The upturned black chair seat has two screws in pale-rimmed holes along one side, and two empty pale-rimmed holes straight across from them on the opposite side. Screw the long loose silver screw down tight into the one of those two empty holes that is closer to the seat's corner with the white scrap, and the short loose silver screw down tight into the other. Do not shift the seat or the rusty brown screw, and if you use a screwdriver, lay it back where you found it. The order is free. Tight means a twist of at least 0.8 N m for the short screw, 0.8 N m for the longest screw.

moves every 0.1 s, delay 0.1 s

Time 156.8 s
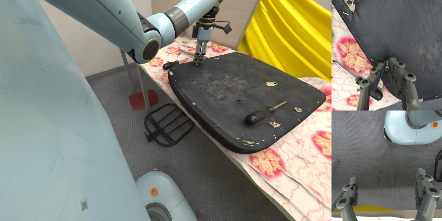C552 R562589196501600501445500584104e495545152 L538567380500600501468501405009e481526326

L499500499500561501500
L499500500500561501500
L499500500500560500500
L499499500500560500500
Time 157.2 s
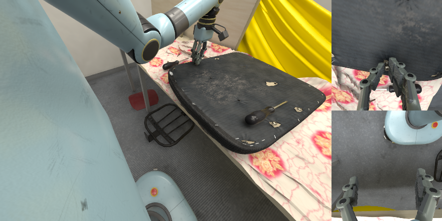C552 R562589196501600501445500584104e495545152 L538567380500600500406500465009e481526327

L499499500501561500500
L499500500501561501500
L499500500500560501500
L499499500500560501500
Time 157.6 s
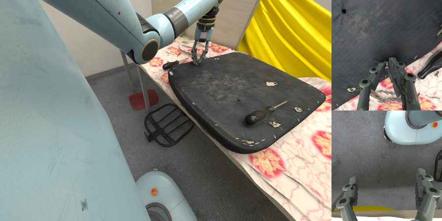C552 R562589196501600501445500584104e495545152 L538567380500600500414500551009e481526327

L499499500500561500500
L499499500501561500500
L499499500501560500500
L500500501501560500500
